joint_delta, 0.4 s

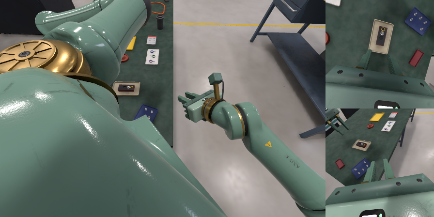R joints 64 3 -82 104 -148 53 0, 349 234 155, 7 84 -53, 100 -9 -1, 22. L joints 96 34 106 108 50 128 -47, 173 575 116, 33 -27 -90, -61 -79 1, 46. Torso joints 311. Camera 118 55 532, 32 42 -85, 80 -60 0

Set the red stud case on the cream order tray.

done
